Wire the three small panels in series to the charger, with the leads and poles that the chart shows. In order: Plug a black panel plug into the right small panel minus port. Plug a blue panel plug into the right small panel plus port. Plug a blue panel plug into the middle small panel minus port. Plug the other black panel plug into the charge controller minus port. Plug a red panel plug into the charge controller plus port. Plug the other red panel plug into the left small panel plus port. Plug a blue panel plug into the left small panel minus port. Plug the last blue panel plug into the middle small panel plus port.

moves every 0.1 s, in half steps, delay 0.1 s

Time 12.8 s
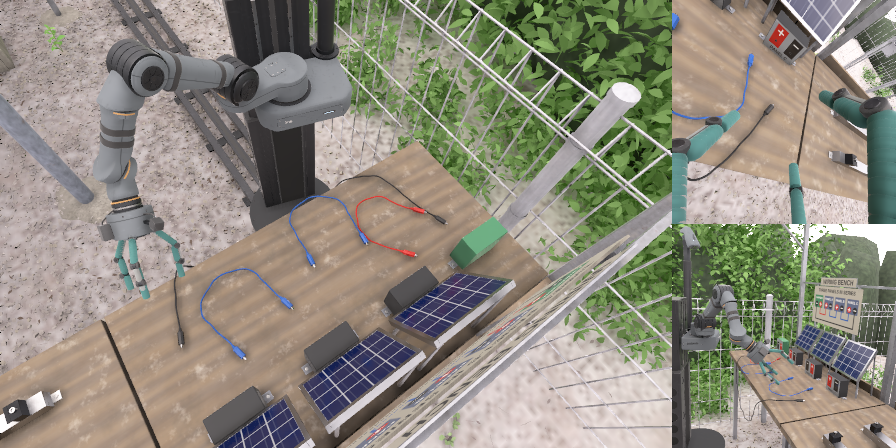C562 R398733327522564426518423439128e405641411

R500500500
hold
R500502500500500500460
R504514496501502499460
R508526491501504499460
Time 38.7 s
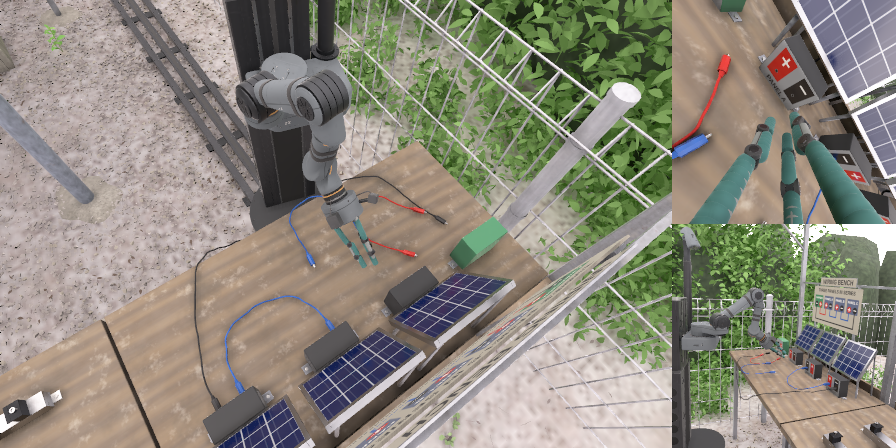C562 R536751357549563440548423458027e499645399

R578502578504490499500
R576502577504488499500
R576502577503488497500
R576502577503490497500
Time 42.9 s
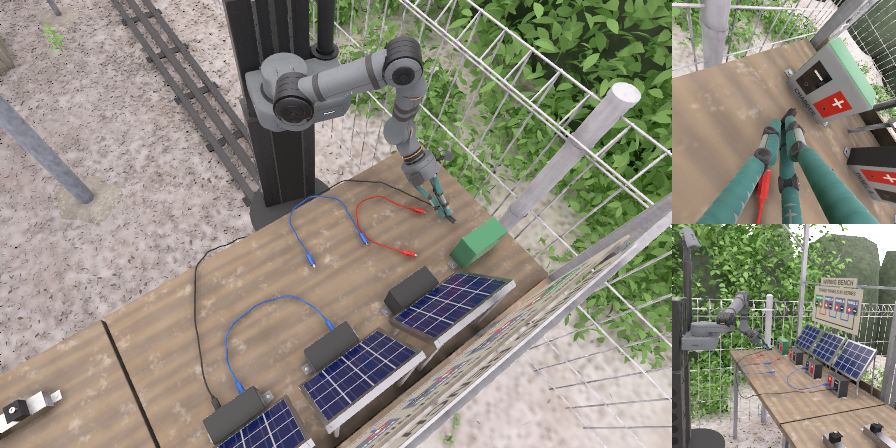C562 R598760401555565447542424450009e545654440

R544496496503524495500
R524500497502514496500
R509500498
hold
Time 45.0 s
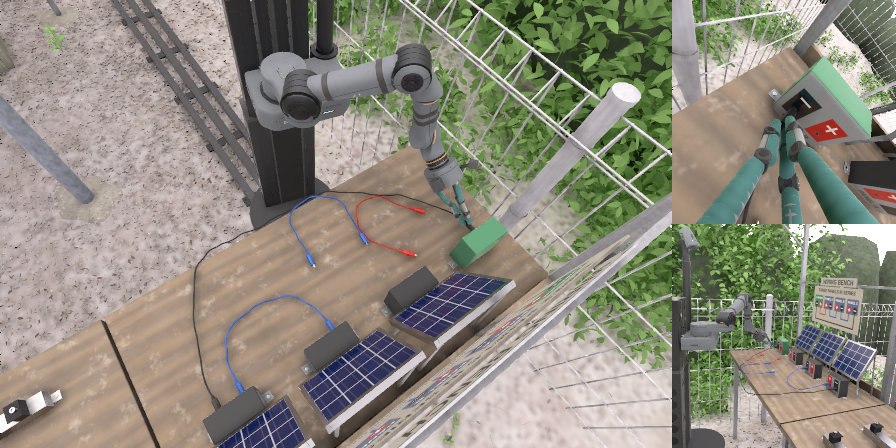C562 R611759392552562441533422447009e552658437

R513502478497502497500
R506500486500500500500
R502498496501500501500
R499498501
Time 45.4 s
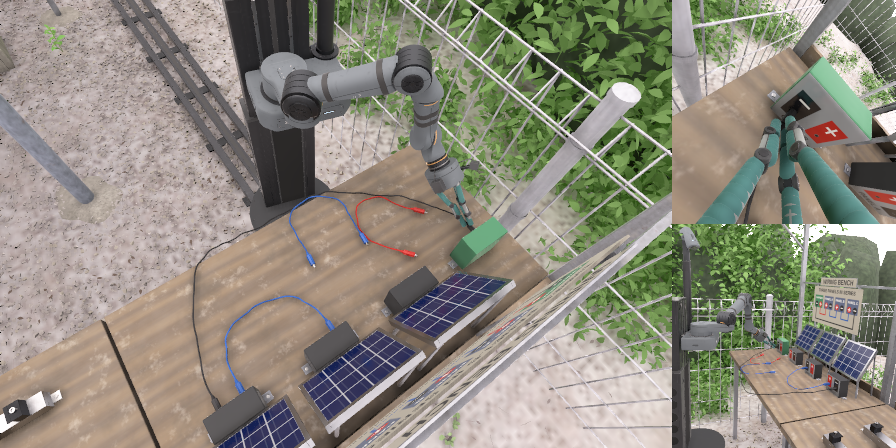C562 R611759391552562442533422446009e552658437

R497498505499500501500
R497498505
hold
hold
R495500507501500501517
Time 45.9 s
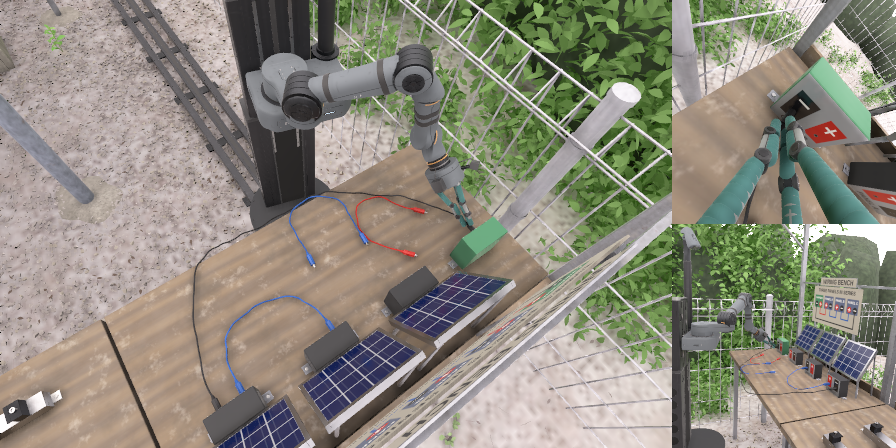C562 R611758391552562441533422447009e552657437

hold
hold
hold
R501500499
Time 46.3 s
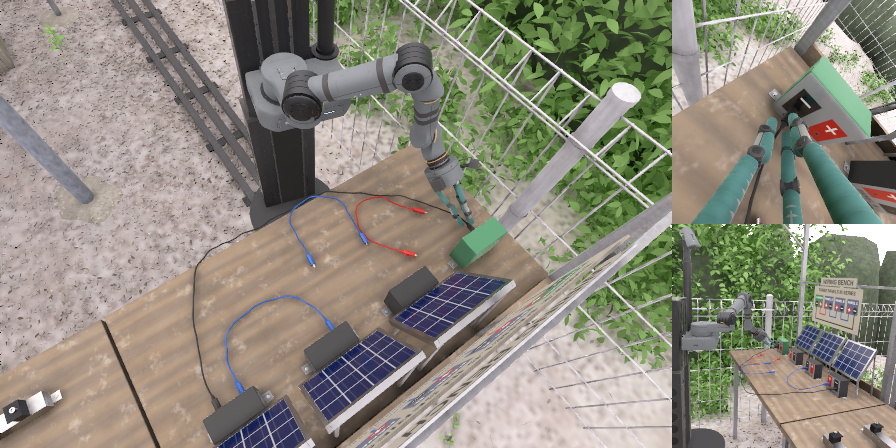C562 R611758393552563442534423446026e552657438

hold
hold
hold
R485476516500492500500
R465454533499484501500
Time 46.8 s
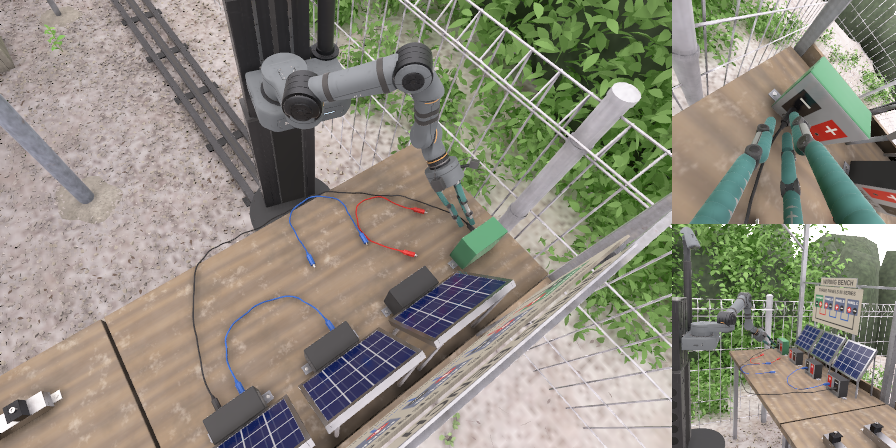C562 R611758392552563442534423446027e552656438

R437458537497478503500
R416478537497472503500
R406494533497466503500
R403502530497464503500
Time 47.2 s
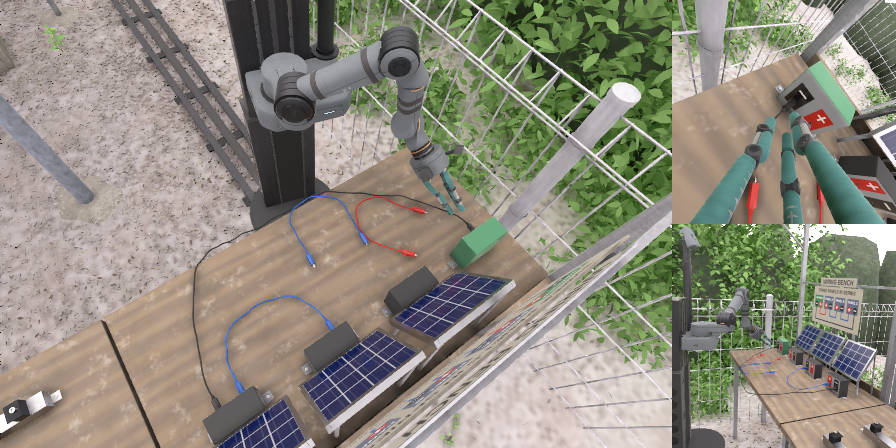C562 R599750400560563450543422454027e540647438

R402508531497464505500
R405512531497466505500
R418524528498468504500
R434536522498470504500
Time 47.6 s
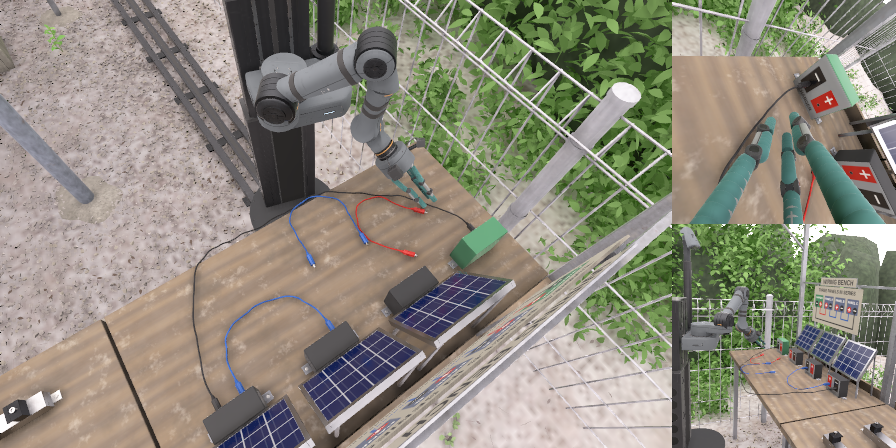C562 R578751407569563465555422469027e527646433

R452538516500476503500
R470534511500484503500
R484520506500492503500
Re430498509
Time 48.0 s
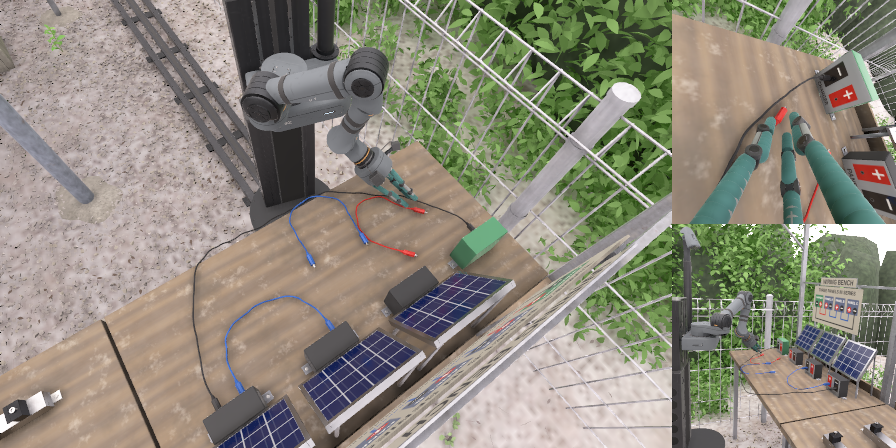C562 R567758411573564476561423480027e523653426

Re428492513
R500502500
hold
R500500500
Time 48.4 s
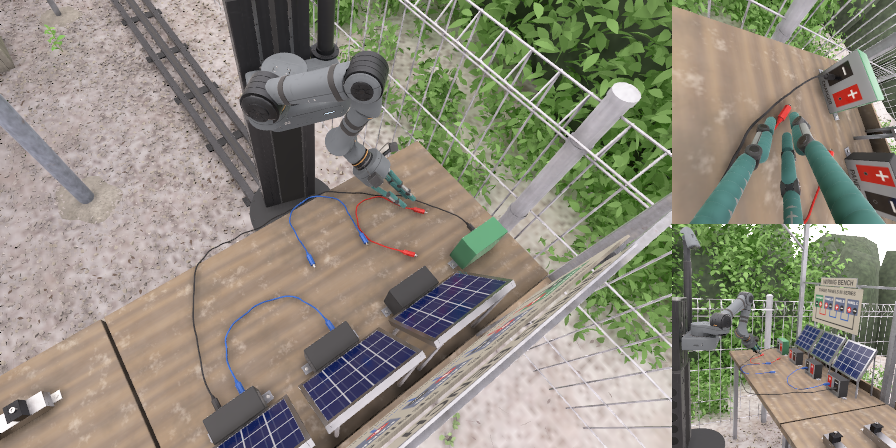C562 R566759411573565477562424481027e523654425

Re430494514
Re430494514
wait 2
R514518495500496500500
R528534489499494499500
R529534488499496499500
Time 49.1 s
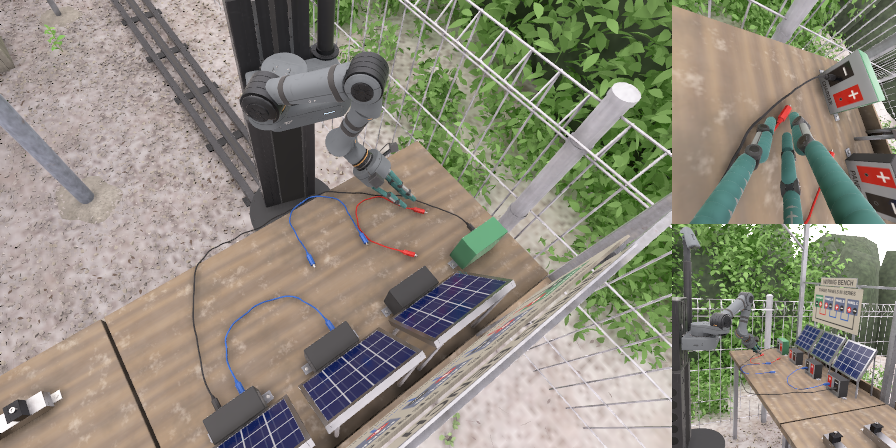C562 R567761411573565478562424481027e524655424

R522526491500496500500
R510518496
R503512497
Re487506506
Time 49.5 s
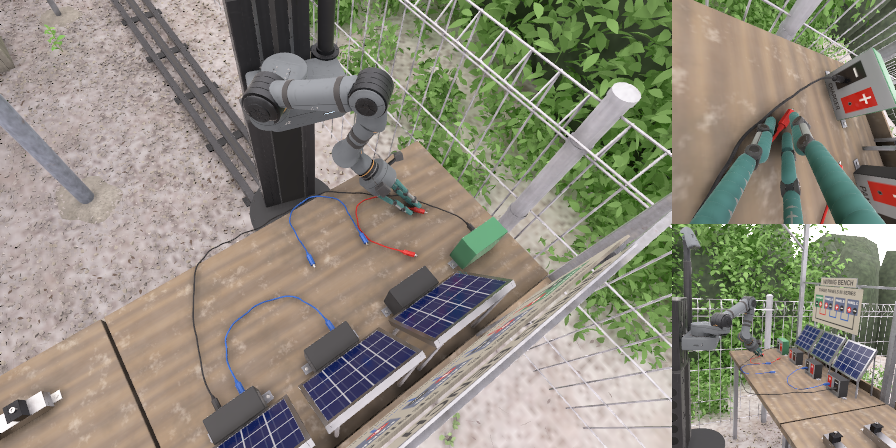C562 R572767409574564480562423484027e527661421

R501508499501502501473
hold
hold
hold
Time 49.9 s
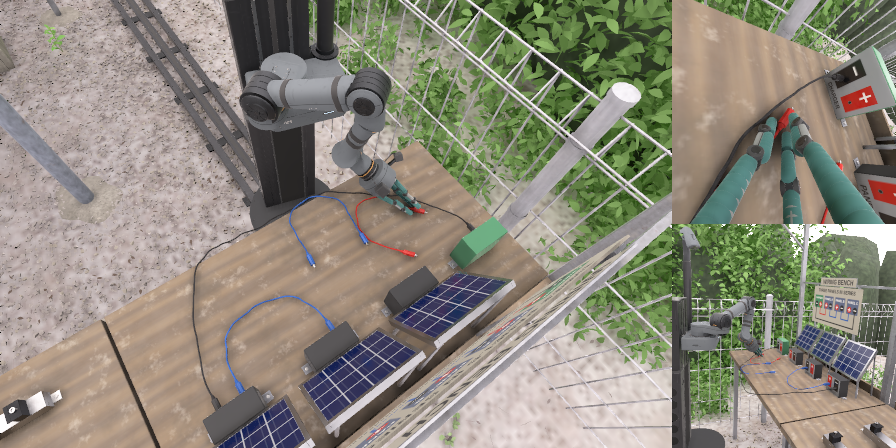C562 R572767408574564479562423483020e526661421

R501502501
hold
hold
hold
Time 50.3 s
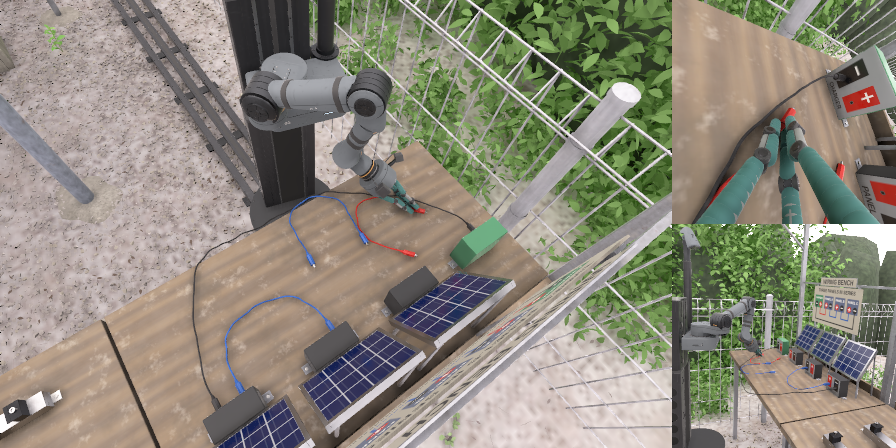C562 R572768409574564480562423483010e526662421

hold
hold
R509480492500510500500
R519460483500520500500
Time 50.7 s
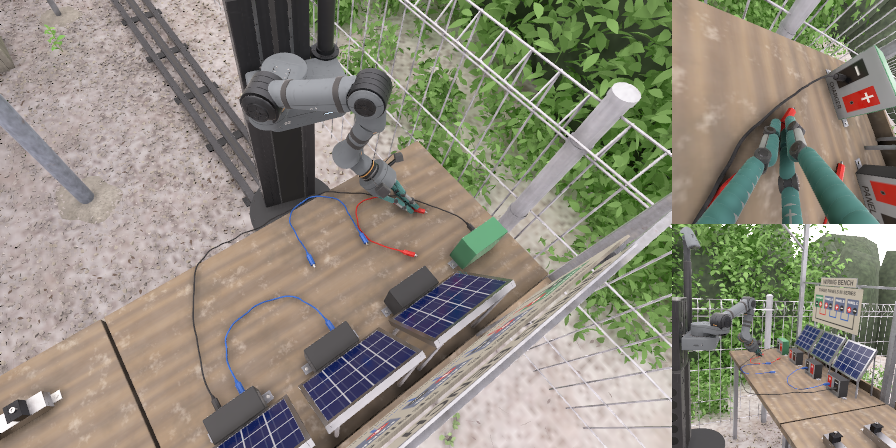C562 R572768409574564480562423483010e526662421

R528458478500528500500
R534468472500532500500
R537480470500534500500
R537488467499534499500
